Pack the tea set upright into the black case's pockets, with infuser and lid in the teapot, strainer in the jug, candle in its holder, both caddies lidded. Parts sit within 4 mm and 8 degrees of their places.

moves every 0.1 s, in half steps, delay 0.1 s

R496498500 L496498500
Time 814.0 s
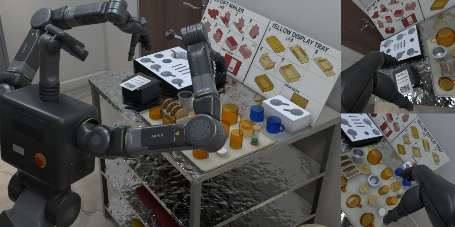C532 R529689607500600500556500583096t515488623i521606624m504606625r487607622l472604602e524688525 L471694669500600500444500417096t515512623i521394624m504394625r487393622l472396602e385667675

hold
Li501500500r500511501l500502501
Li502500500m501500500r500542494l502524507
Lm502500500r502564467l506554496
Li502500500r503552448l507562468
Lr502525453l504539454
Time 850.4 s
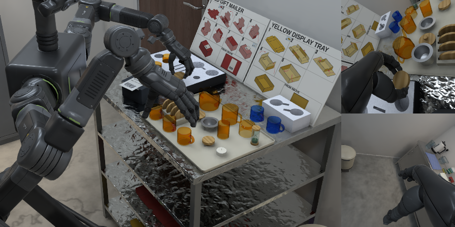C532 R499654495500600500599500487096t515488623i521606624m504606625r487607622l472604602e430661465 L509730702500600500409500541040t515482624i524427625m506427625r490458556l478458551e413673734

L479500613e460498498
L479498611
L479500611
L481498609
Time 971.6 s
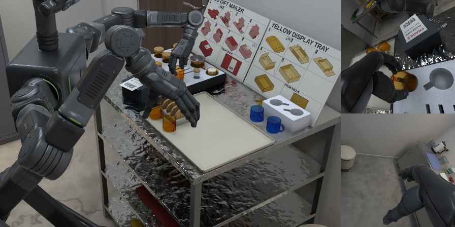C532 R499654495500600500599500487096t515488623i521606624m504606625r487607622l472604602e430661465 L508733711500600500557500582045t515485625i524425625m506425625r490458556l478458551e451683726

hold
L496504498498502496500
L494510496498502494500t499488498m501507498r500499499
L494516498498502496500
L496524498
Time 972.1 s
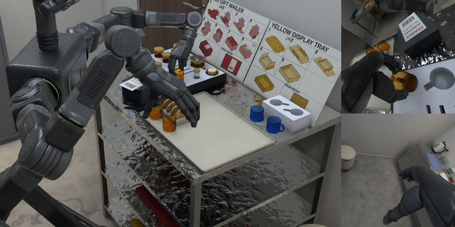C532 R499654495500600500599500487096t515488623i521606624m504606625r487607622l472604602e430661465 L508735710503600499558499581045t515485624i524426625m507425625r490457556l478458551e449683726

L498528500
L500528498
L500526498
L498522500500500498500
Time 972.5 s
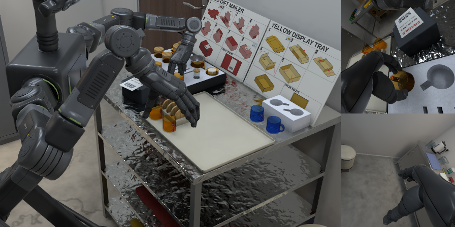C532 R499654495500600500599500487096t515488623i521606624m504606625r487607622l472604602e430661465 L508741710503600499558499581045t514485624i524426625m507425625r490457556l478458551e449684726

L498514500
hold
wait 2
Lt501494500i500502500m500503499
L500500500t500501500i500501500m500501500
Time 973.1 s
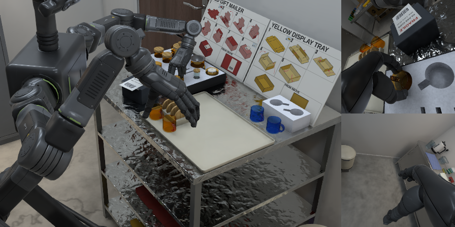C532 R499654495500600500599500487096t515488623i521606624m504606625r487607622l472604602e430661465 L508743710504600499558499581045t514485624i524426625m507425625r490457556l478458551e449685726

Li500499500m500499500
Lt500501500i500498500m500498500
Lt500501500i500497500m500497500
L498498498t500502500i500496500m500497500
L498494498t500506500i500490500m500493500r500500503l501502502
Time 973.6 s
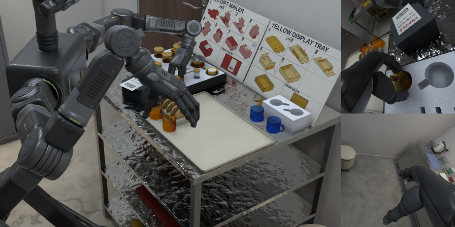C532 R499654495500600500599500487096t515488623i521606624m504606625r487607622l472604602e430661465 L508744711504600499558499581049t515488624i524425625m507423625r490457556l478458551e449685726

L498486498t500505500i500489500r500501504l501503503
L498470496t500502500i500494500r500502507l500502505
L499456488500502500500t500499500
L494448458500508502500i500501500m499499500r500500504l500500503
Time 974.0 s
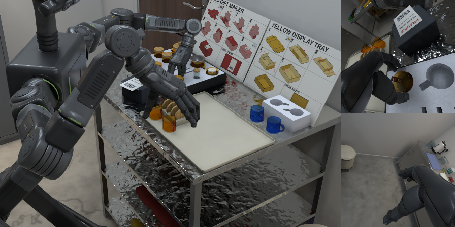C532 R499654495500600500599500487096t515488623i521606624m504606625r487607622l472604602e430661465 L508740710504600499558499581062t514492624i524414625m507416625r490459561l478461555e448684726

L491448424500514502500r500500502
L488460401500518502500i500501500r500500502l501500502
L486474393502518502500e518498491
L487486389500518502500r500500502l500500502e529500485
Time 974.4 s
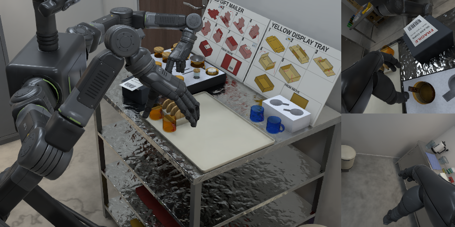C532 R499654495500600500599500487096t515488623i521606624m504606625r487607622l472604602e430661465 L506731694502600499567499575061t515491624i524415625m506416625r490459564l479461558e451683725

L487492389500520502500r500501501
L485498389500520502500l500500501
L485498389500520500500
L485498391500520500500
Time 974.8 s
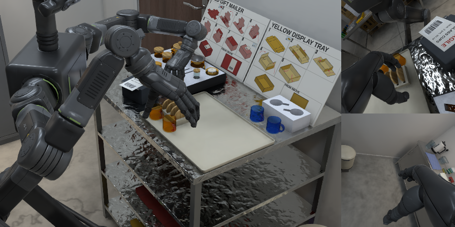C532 R499654495500600500599500487096t515488623i521606624m504606625r487607622l472604602e430661465 L504729673501600500575499566061t515491624i524415625m506416625r490460566l478461559e457684722

L487498391500518502500e556512456
L487500391500518502500e560510448
L486502393500520502500e561514440
L486516399500518500500e557520436
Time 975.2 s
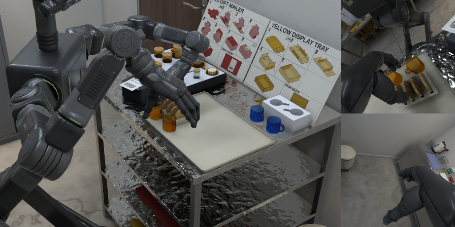C532 R499654495500600500599500487096t515488623i521606624m504606625r487607622l472604602e430661465 L501729650500600500584500554061t515491624i524415625m506416625r490460566l478461559e469687713

L488530413500516500500e546520442
L492542450
L497544484
L498528502498500500500
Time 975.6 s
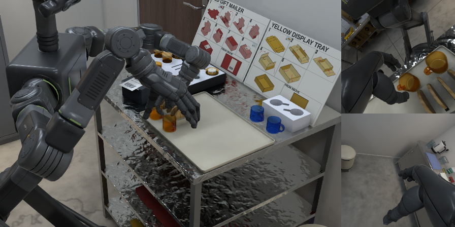C532 R499654494500600500599500487096t515488623i521606624m504606625r487607622l472604602e430661465 L499737632500600501589500545061t515491624i524415625m506416625r490460566l479461559e479693701

hold
hold
L498498502
hold
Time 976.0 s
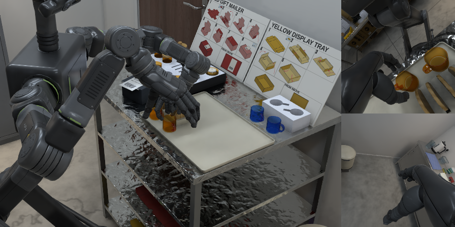C532 R499654495500600500599500487096t515488623i521606624m504606625r487607622l472604602e430661465 L499739632500600500589500545061t515491624i524415625m506416625r490460566l479461559e479693701

hold
hold
L498498504
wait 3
L498516502t500495500i500505500m500505500
